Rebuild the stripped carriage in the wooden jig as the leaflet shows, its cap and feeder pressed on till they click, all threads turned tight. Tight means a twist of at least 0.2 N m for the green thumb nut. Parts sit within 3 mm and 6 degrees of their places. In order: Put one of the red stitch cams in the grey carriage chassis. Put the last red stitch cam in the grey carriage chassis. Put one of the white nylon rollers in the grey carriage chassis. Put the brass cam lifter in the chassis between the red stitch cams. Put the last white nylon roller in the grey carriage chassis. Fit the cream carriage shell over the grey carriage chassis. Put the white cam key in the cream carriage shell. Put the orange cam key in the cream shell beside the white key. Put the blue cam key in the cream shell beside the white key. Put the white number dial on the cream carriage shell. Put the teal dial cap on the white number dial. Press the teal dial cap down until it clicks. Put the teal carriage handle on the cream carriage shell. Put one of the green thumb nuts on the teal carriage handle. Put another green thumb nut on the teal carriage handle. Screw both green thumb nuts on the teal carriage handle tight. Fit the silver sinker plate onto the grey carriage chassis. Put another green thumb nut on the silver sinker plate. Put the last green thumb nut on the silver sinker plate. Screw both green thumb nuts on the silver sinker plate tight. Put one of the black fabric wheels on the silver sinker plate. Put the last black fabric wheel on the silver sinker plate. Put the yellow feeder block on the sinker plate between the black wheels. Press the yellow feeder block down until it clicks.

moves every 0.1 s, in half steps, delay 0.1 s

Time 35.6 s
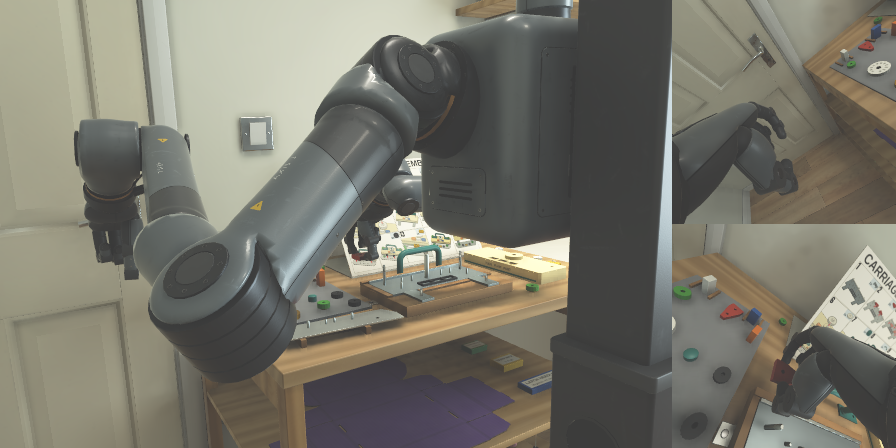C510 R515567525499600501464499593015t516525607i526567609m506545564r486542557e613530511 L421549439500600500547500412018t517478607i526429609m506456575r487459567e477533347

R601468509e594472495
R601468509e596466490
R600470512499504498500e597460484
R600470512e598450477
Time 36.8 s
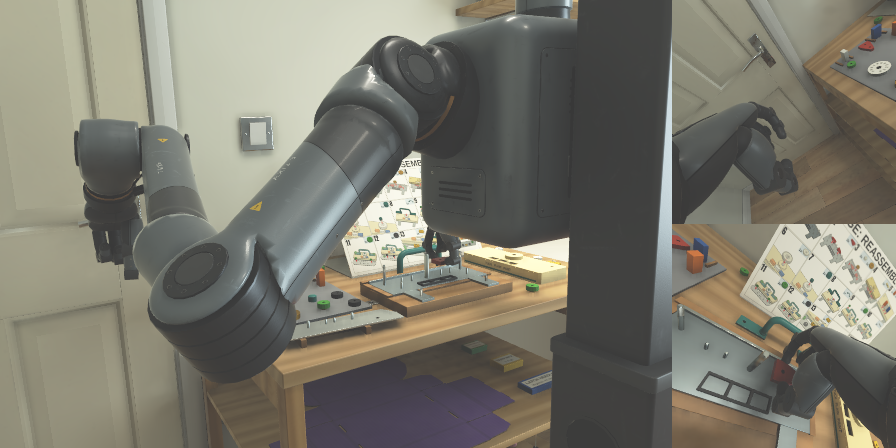C510 R557574529500600501468499595015t516525607i526567609m506545564r486542557e656520499 L421549439500600500547500412018t517478607i526429609m506456575r487459567e477533347

hold
hold
hold
R503504501500504500500
R504506500
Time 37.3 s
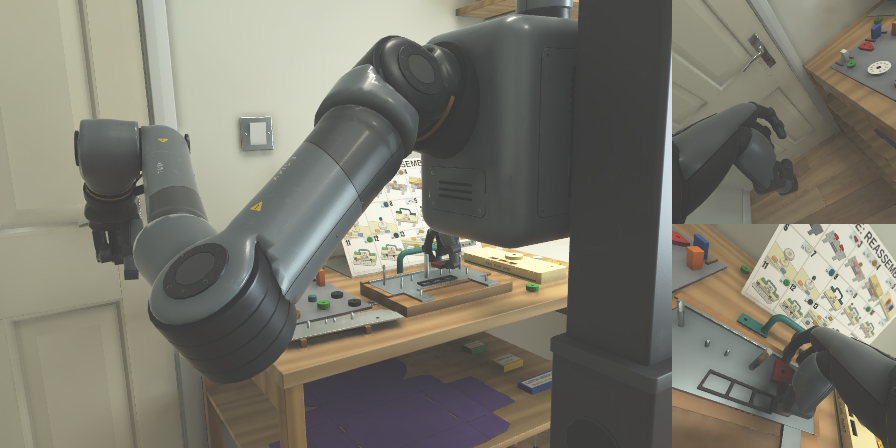C510 R557575529500600501468499595015t516525607i526567609m506545564r486542557e656521498 L421549439500600500547500412018t517478607i526429609m506456575r487459567e477533347

R502508499498502501500
R500508500
R500508500
R500510500
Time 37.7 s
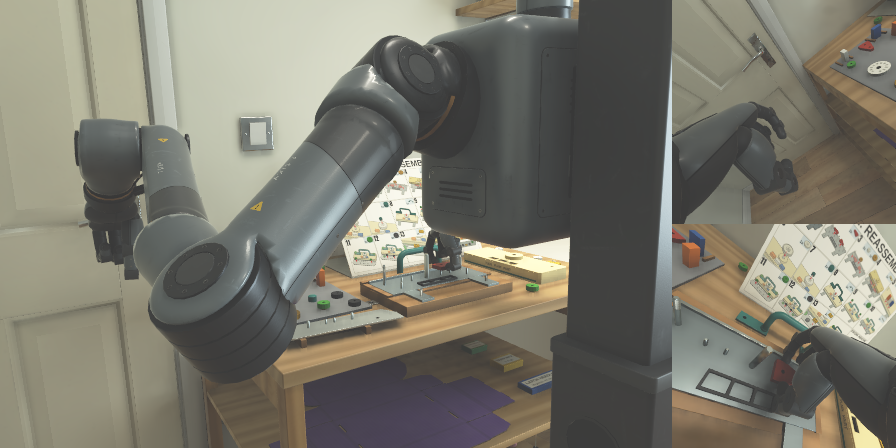C510 R557577529500600500470500595015t516525607i526567609m506545564r486542557e656522498 L421549439500600500547500412018t517478607i526429609m506456575r487459567e477533347

R500512500e499494503
R500512500
hold
hold
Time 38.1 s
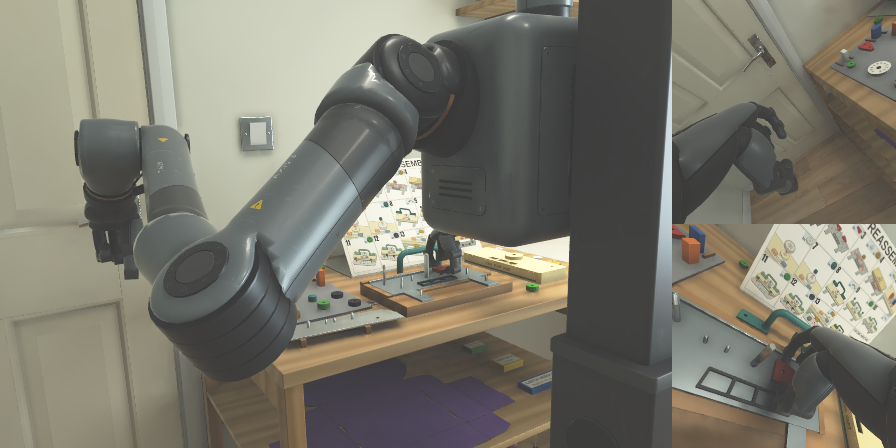C510 R557578529500600500470500595015t516525607i526567609m506545564r486542557e656522498 L421549439500600500547500412018t517478607i526429609m506456575r487459567e477533347

hold
R500504500t501504499i499495498
Rt500500499i500499500
Rt500499500i500501500
Rt500498500i500501500
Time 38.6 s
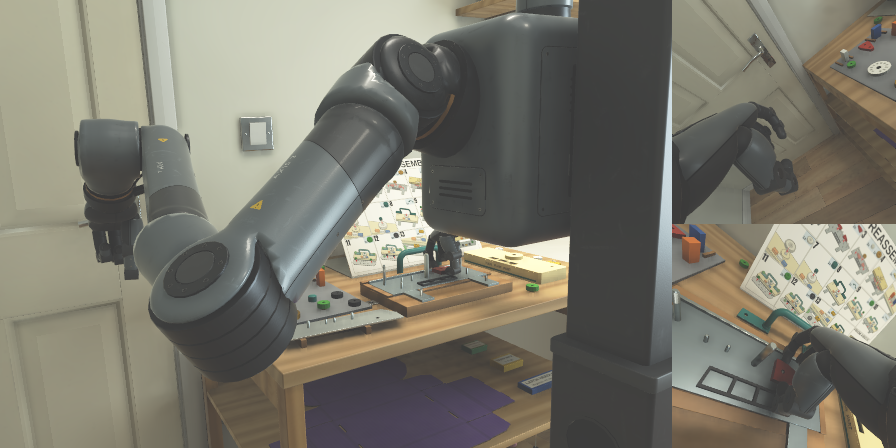C510 R557579529500600500470500595015t516525607i526568609m506545564r486542557e656522498 L421549439500600500547500412018t517478607i526429609m506456575r487459567e477533347

Rt500497500i500502499
Rt500497500i500502499
Rt500497500i500503500
Rt500499500m500499504r500499504
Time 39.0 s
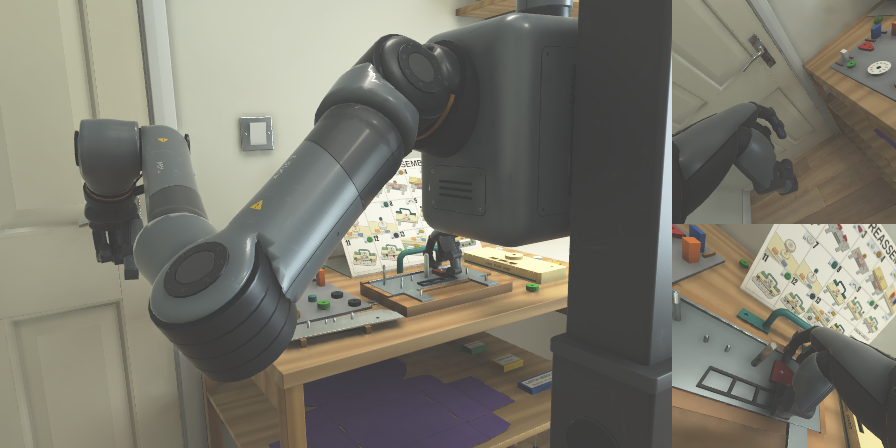C510 R557579529500600500470500595020t516521607i526570609m506545564r486542557e656522498 L421549439500600500547500412018t517478607i526429609m506456575r487459567e477533347

Rt501500500m500499507r500499505
Rm500499507r500499505
Rm500500506r500499505
Rm500500504r500499505
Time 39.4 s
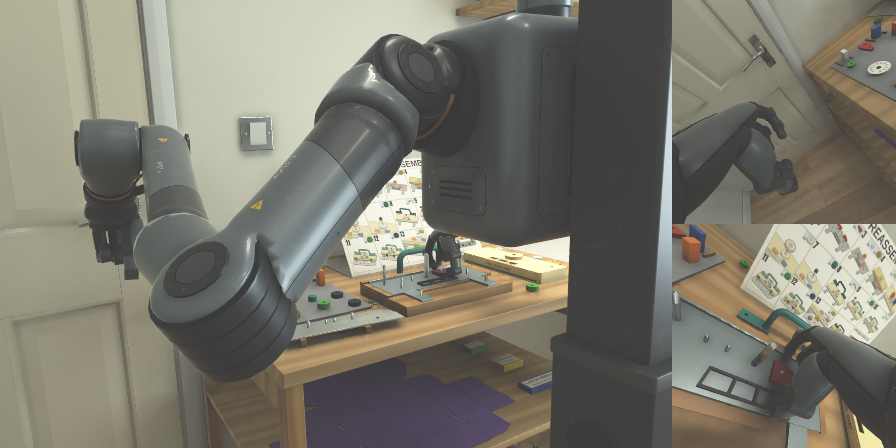C510 R557579529500600500470500595021t517520607i526572609m506544570r487541561e656522498 L421549439500600500547500412018t517478607i526429609m506456575r487459567e477533347

Rm500500503
R500486500t500501500r500500502
R500456500t501503499i500497499
R487434500500494500500t501502500i500498500
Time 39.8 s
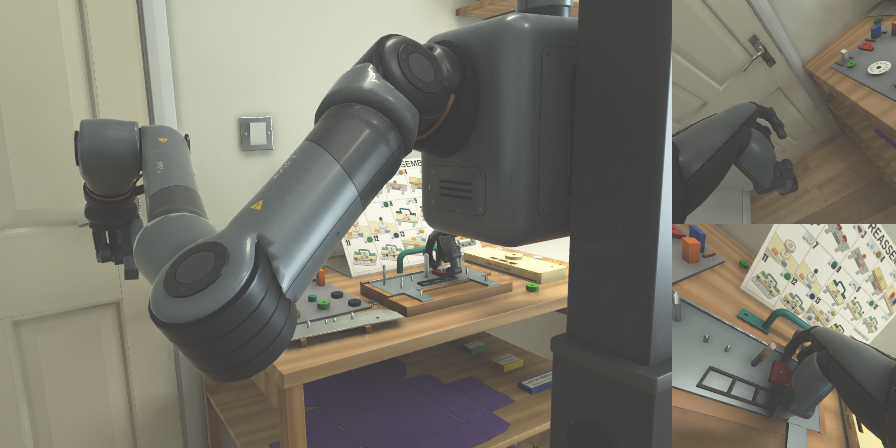C510 R557578529500600500470500595021t517521607i526572609m506543574r487540566e656522498 L421549439500600500547500412018t517478607i526429609m506456575r487459567e477533347

R465428502500484500500t500502500i500498500
R444442504500474500500t500505499i500495498m500500498r500500498
R428470503500466500500t500499500i500499500m500501500r500500501e455496536
R421494504500462500500t500502500i500497500m500500499r500500499e448502535
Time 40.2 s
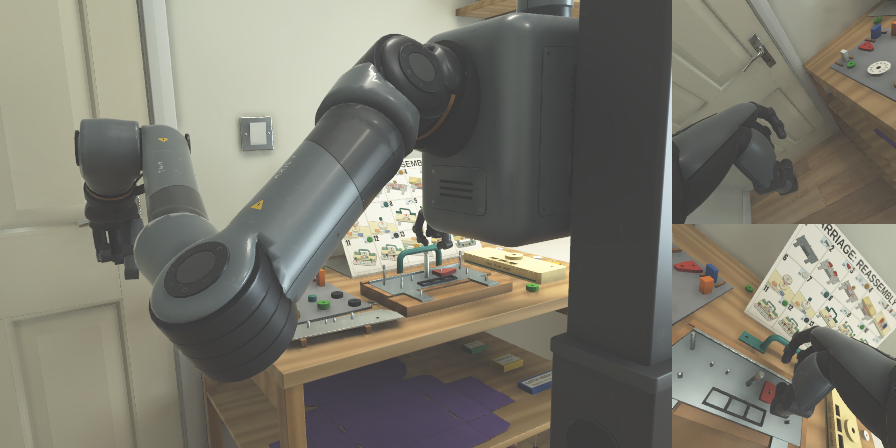C510 R550563529499600500459499591016t517524607i526568608m506543574r487540566e652518503 L421549439500600500547500412018t517478607i526429609m506456575r487459567e477533347

R420504505500462500500t500499501i500501501m500500501r500500501e447506532
R419506503500462500500i500501501m500500501e445506528
R419506503498462501500
R420508505498462501500
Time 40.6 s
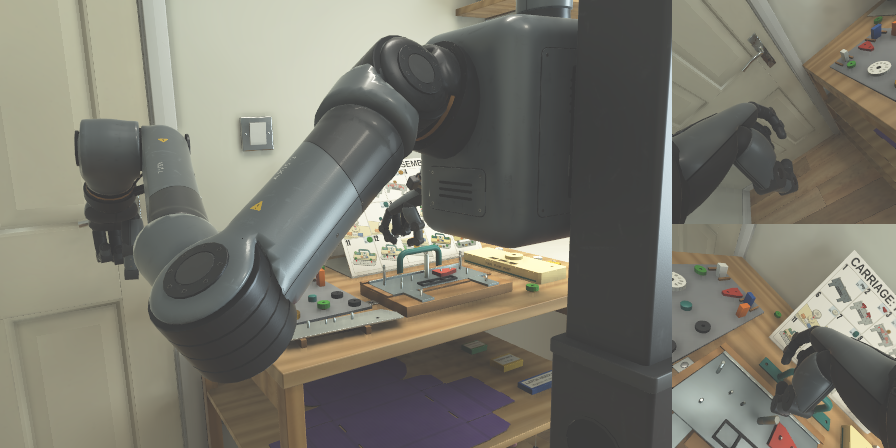C510 R533562530500600500435500576015t517524608i526568609m506544574r487540566e641520510 L421549439500600500547500412018t517478607i526429609m506456575r487459567e477533347

R420508505501462502500
R419508503501462502500
R419506503499462503500
R421506504499462503500
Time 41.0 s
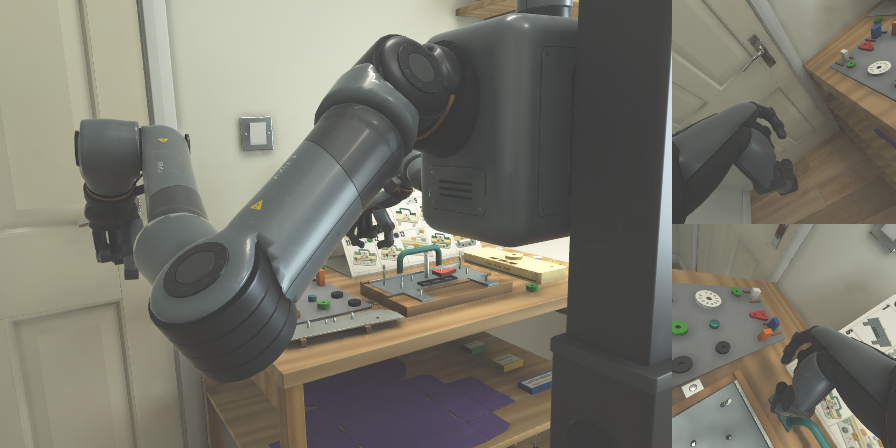C510 R515563531500600500416500555016t517524608i526568609m506544575r487540567e627520514 L421549439500600500547500412018t517478607i526429609m506456575r487459567e477533347

R420506505501462502500
R420508505501462502500
R419508503500462500500
R420506505500462500500
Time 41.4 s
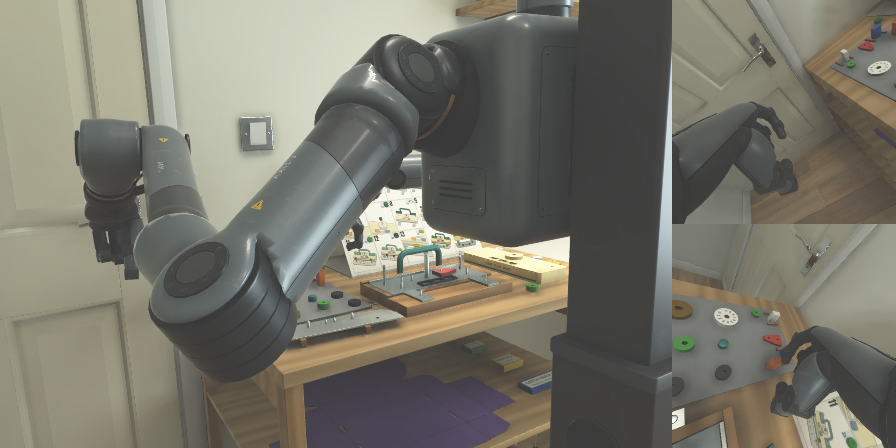C510 R498564532500600500404500529016t517524608i526568609m506544575r487540567e612518518 L421549439500600500547500412018t517478607i526429609m506456575r487459567e477533347

R420506505501462502500
R420512505501462502500
R420522505500462500500
R432540503500468500500
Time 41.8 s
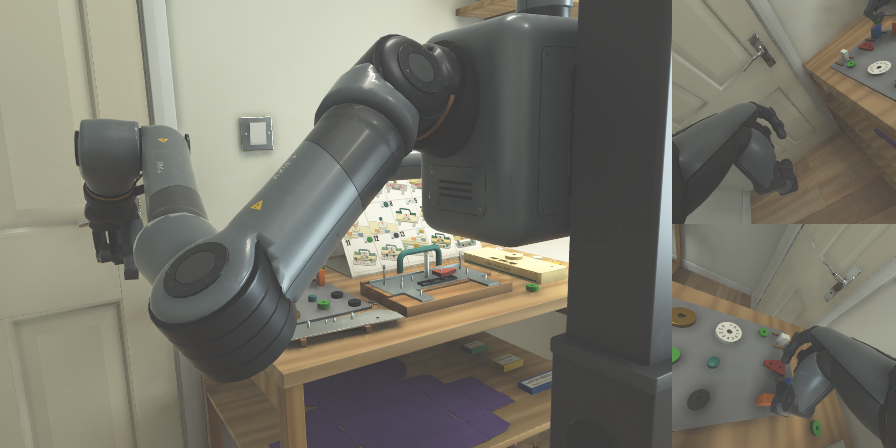C510 R480566532500600500400500500016t517524608i526568609m506544575r487540567e592515517 L421549439500600500547500412018t517478607i526429609m506456575r487459567e477533347

R453562501501478502500
R476570501501488502500
R494560501
R501538502
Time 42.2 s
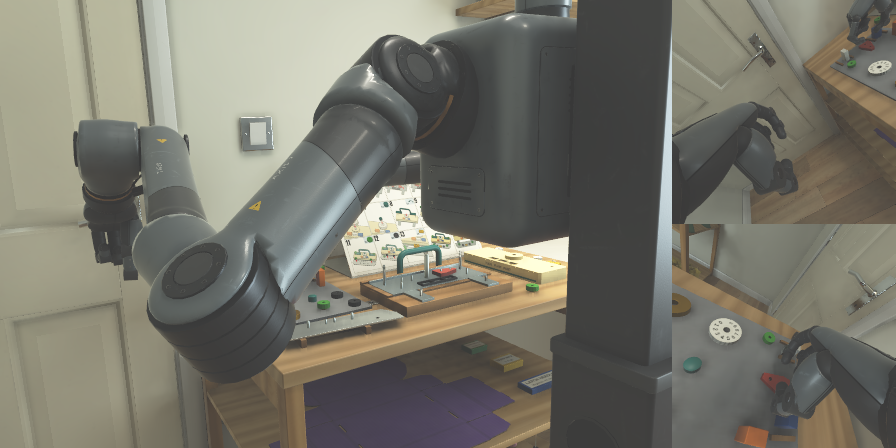C510 R470575533501600500402501482016t517524608i526568609m506544575r487540567e575516509 L421549439500600500547500412018t517478607i526429609m506456575r487459567e477533347

R501518502
R500506500
hold
hold
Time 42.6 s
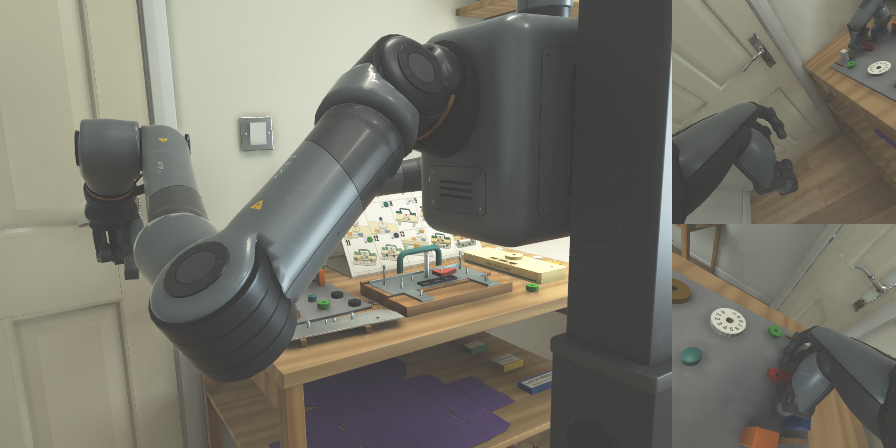C510 R469581533500600500402500482016t517524608i526568609m506544575r487540567e574518508 L421549439500600500547500412018t517478607i526429609m506456575r487459567e477533347

hold
R499514503500504500500
R499522503498506501500e500500500
R499524503
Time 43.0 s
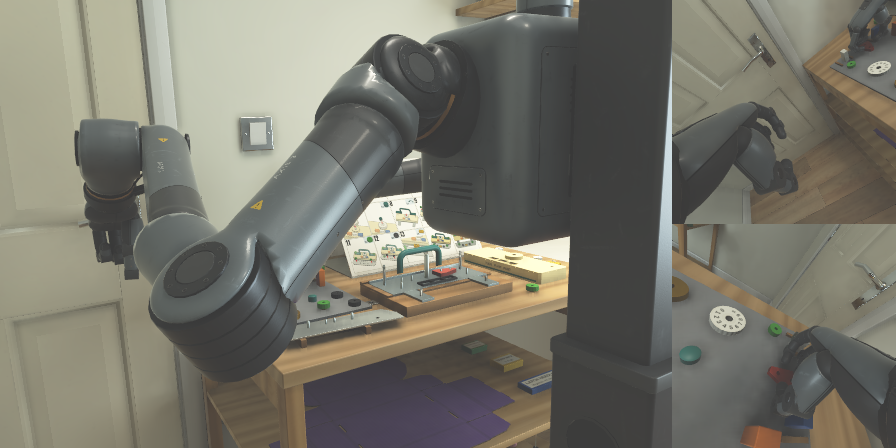C510 R469583533500600500401500483016t517524608i526568609m506544575r487540567e574518507 L421549439500600500547500412018t517478607i526429609m506456575r487459567e477533347

R499518503501502502500
R500512500
hold
hold
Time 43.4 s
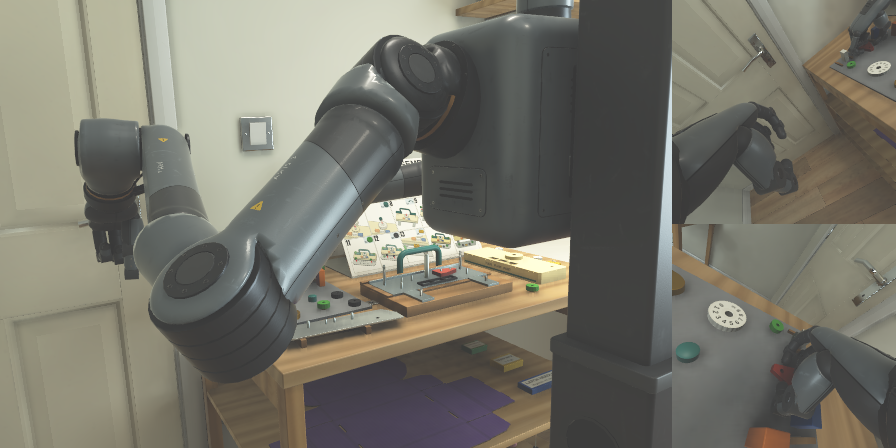C510 R469585533499600500401499485016t517524607i526568609m506544575r487540567e573519507 L421549439500600500547500412018t517478607i526429609m506456575r487459567e477533347

Ri500501500
Rt500503500i500498500
Rt500505500i500495500
hold
Ri500495500
Ri500496500
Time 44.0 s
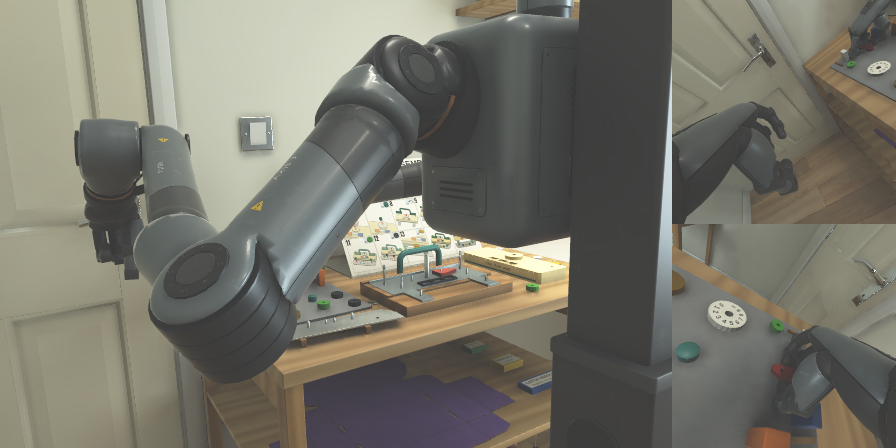C510 R469585533499600500401499485011t517527607i526565609m506544575r487540567e573519507 L421549439500600500547500412018t517478607i526429609m506456575r487459567e477533347

Rt500501500i500495500
Ri500498499r500500499
Rt501504498i500495497m500500497r500500497
Rt501508497i499493496
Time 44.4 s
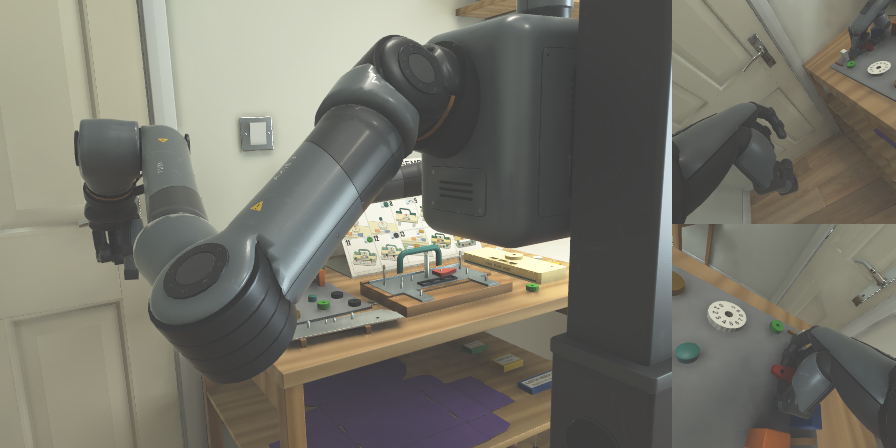C510 R469585533499600500401499485009t517527607i525562609m506544575r487540567e573519507 L421549439500600500547500412018t517478607i526429609m506456575r487459567e477533347

Rm500500497r500500497
Rt501508498i499491497m500500497r500500497
Rm500500497r500500497
Rm500500497r500500497
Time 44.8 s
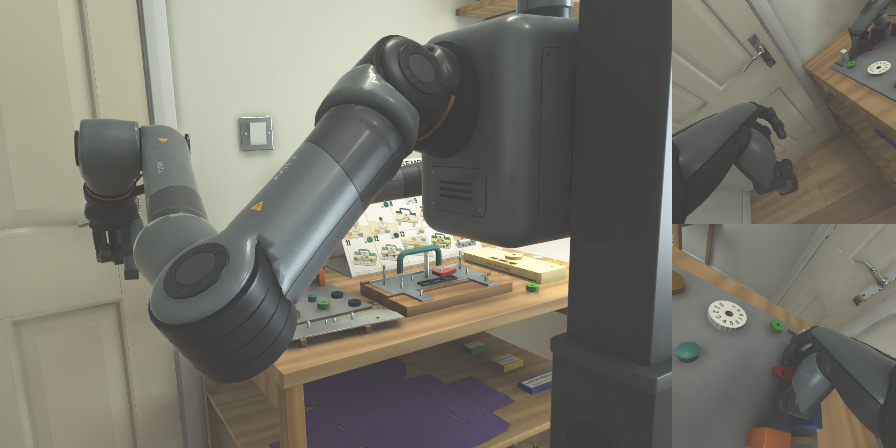C510 R469586533499600500401499485008t517529607i525562608m506544571r487540562e573519507 L421549439500600500547500412018t517478607i526429609m506456575r487459567e477533347

R501506502
R501496502t502509497m500500497r500501497
R501482502
R500462500m500500497r500501498
